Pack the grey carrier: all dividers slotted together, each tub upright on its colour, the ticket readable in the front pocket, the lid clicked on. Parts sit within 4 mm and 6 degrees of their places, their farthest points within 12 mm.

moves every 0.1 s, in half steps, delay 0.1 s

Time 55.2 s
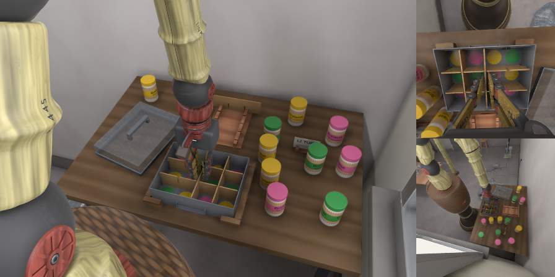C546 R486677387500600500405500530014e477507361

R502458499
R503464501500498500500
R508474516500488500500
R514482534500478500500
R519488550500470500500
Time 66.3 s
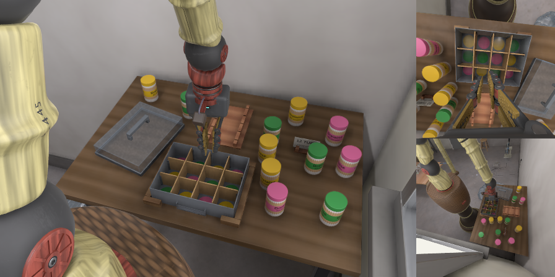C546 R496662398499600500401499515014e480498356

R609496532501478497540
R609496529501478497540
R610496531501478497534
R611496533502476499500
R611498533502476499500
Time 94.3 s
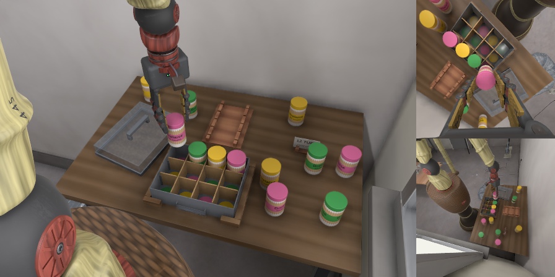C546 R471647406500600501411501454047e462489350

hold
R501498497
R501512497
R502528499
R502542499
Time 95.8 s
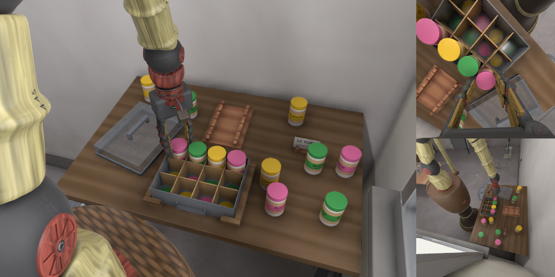C546 R471670407500600500411500454050e464505363

hold
hold
hold
hold
R501478497
R501462497
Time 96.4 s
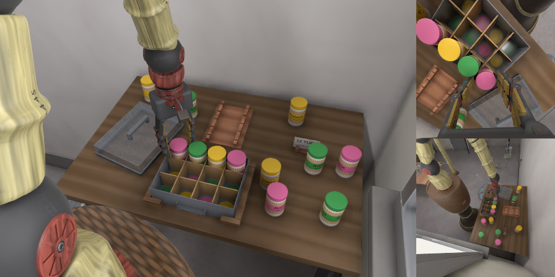C546 R471670407500600500411500454061e464505363

R511454498
R524462493
R555476494
R586488492
R609496490
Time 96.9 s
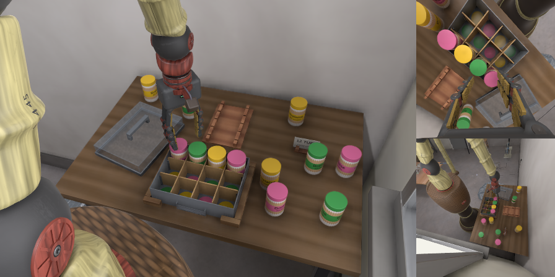C546 R479661406500600500411500454061e467499359

R616496490
R617496487
R617496487
R615498486
R618496489
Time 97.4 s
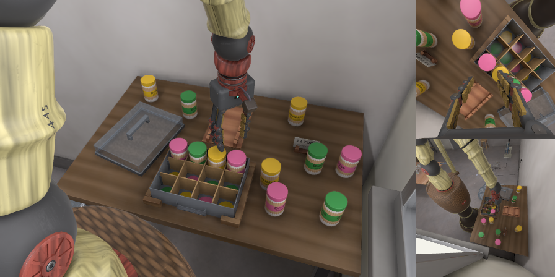C546 R509661404499600500411499454061e484501356

R619496488
R619496488
R617498487
R617498487
R615496488
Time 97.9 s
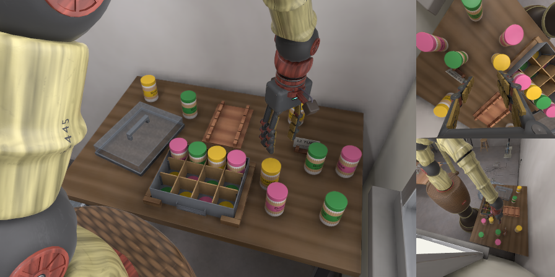C546 R540661401499600500411499454061e501506352

R607496491
R582498492
R554500493
R525500494
R506496499
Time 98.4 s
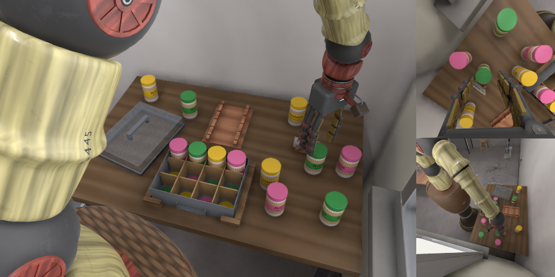C546 R562662399499600500411499454061e513513349

hold
hold
hold
hold
R500498500
hold
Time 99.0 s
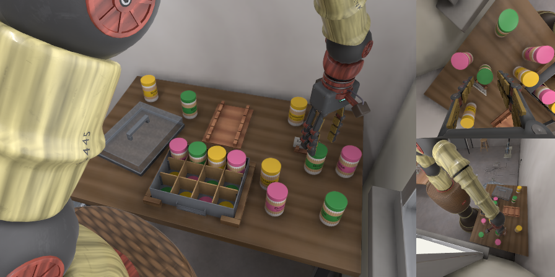C546 R562662399500600500411500454061e514513349

hold
hold
R498508501
R499520503
R499532503
R501532502500500500483
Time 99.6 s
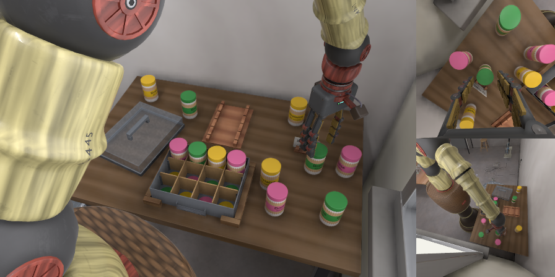C546 R562665400500600500411500454061e514515350

R500526500
R498516497
R498504497502500499500
R498500497
hold
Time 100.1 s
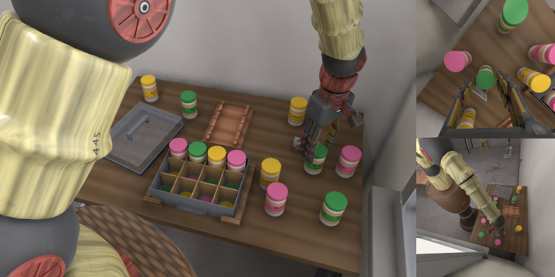C546 R562671401500600500411500454053e516520352

hold
hold
hold
R499480498
R499460498
R491430496
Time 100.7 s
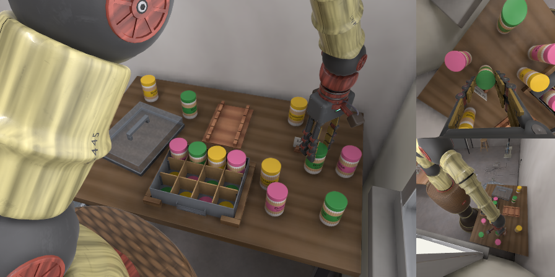C546 R562669401500600500411500454047e515519352

R478414490
R456410482
R433422475
R413444469
R402466466
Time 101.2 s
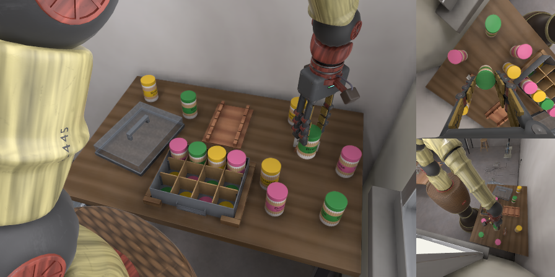C546 R552649397501600501411501454047e506502345

R398486464
R398494464
R397498462
R397498462
R400496463
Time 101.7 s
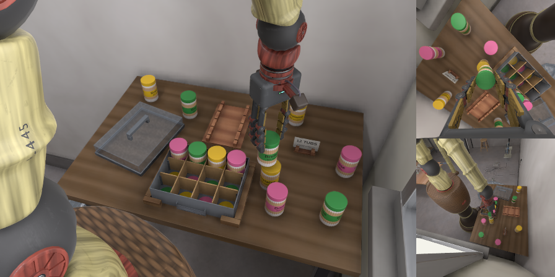C546 R525646388501600500411501454047e491490340

R406496466
R429498473
R454498482
R479498489
hold
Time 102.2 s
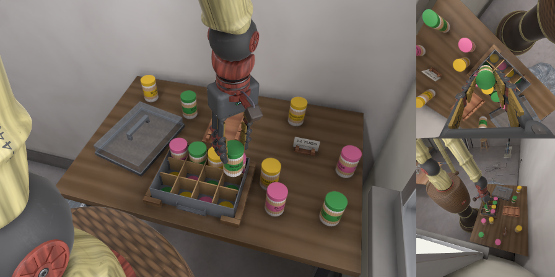C546 R506646382501600500411501454047e481485337

R501498497
hold
R499498498
R497512499
R498528501
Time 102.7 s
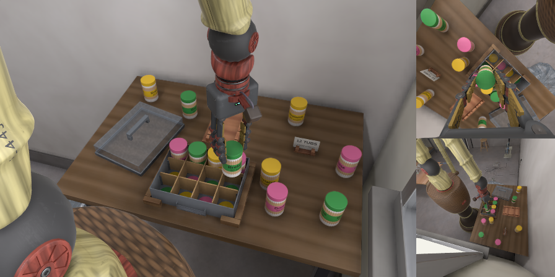C546 R506647382500600500411500454047e481485337

R500542500
R502550499
R501552497
R501552497
R500548496
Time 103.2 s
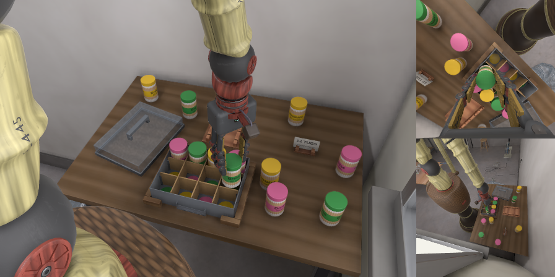C546 R506660382500600500411500454047e484493344

R500542496
R499532498
R499522498500500500514
R501510497
hold
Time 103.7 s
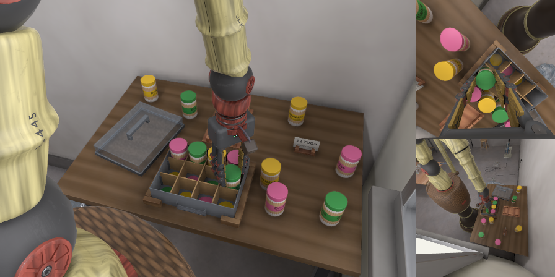C546 R505669382500600500411500454047e487502350

hold
hold
hold
hold
hold
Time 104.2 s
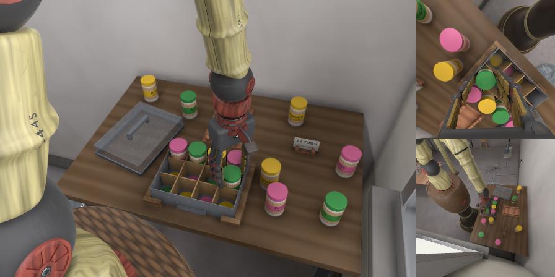C546 R505670382500600500411500454061e488502350

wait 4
R501496497
hold
hold
R501480497
R502462496
R507456496
R515466491
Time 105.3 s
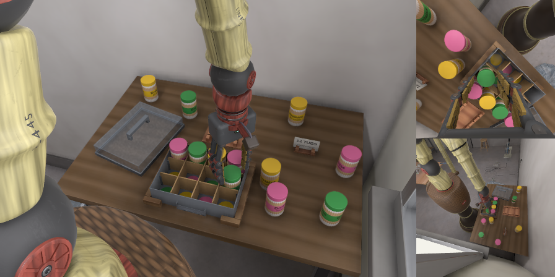C546 R506665382500600500411500454061e487499348

R542478481
R573486474
R597492467
R605496461
R608498458
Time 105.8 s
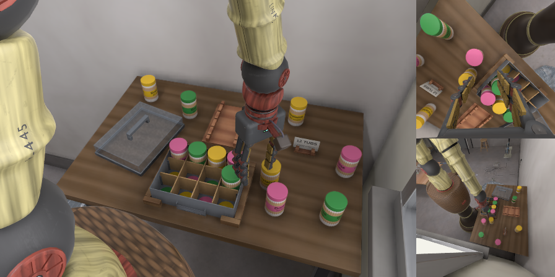C546 R522661376499600500411500454061e494496342

R606496459
R607496460
R607496460
R605498461
R597498464
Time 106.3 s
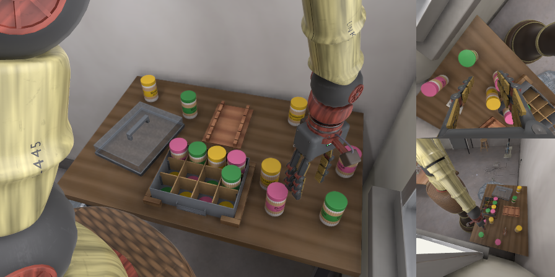C546 R550661366499600500411499454061e509500334

R577502472
R550502481
R523500491
hold
hold
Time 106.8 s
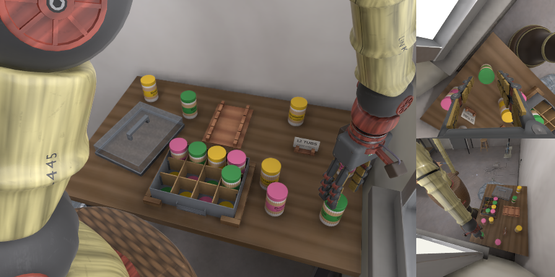C546 R566662361499600500411499454061e518504329

hold
hold
hold
R497498499
R496498500
hold
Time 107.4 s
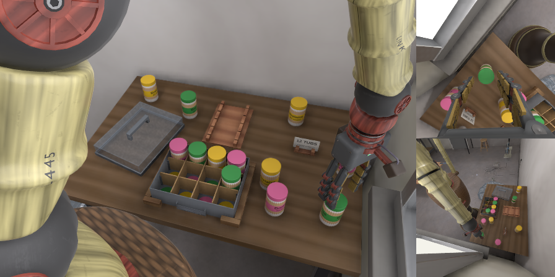C546 R565662361500600500411500454061e518504329

hold
hold
R497508499
R497522502
R496532500
R498532501502500499483
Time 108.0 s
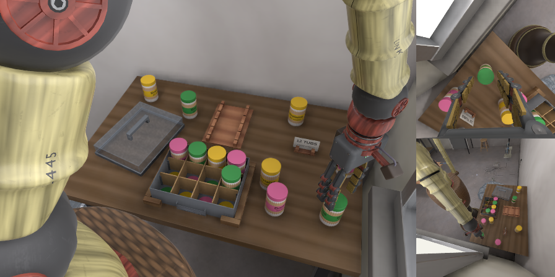C546 R565664361500600500411500454061e519506330

R499526498
R498516497
R497506499500500500500
R497500499
hold
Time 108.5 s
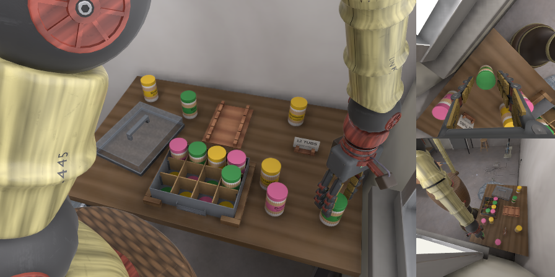C546 R565671362500600500411500454059e521510332

hold
hold
hold
R497478499
R496456500
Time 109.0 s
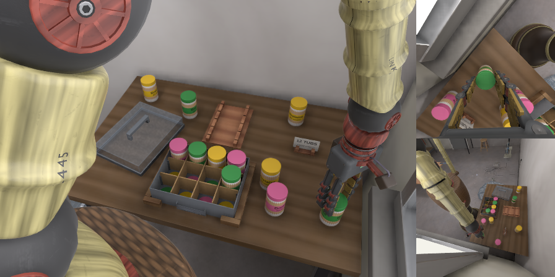C546 R565671362500600500411500454047e521510332

R486428504
R469410507
R447408516
R424420525
R407442531
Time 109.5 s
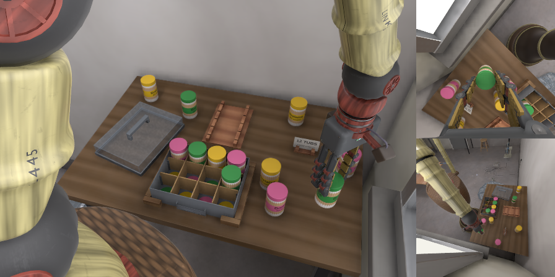C546 R557652364500600500411500454047e511497329

R397458535
R393476535
R390484535
R390492535
R389498533
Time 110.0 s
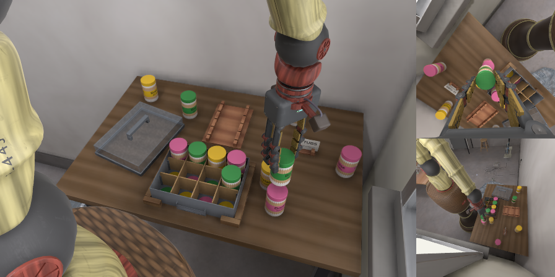C546 R530644373501600500411501454047e494486331

R388500536
R390500535
R393502533
R401506530
R425508523
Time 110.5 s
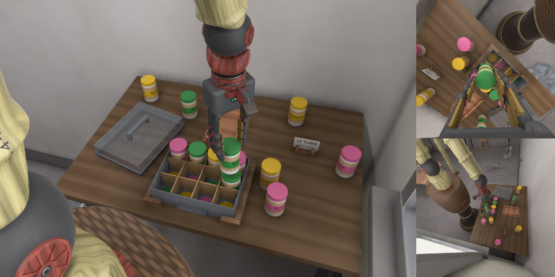C546 R502644383501600500411501454047e479484336

R450510514
R475506506
hold
hold
hold
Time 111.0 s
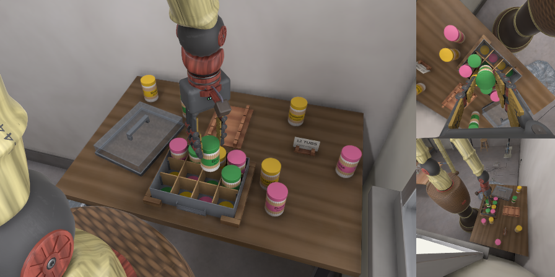C546 R493646386500600500411500454047e473485339

hold
hold
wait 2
R502496496
hold
hold
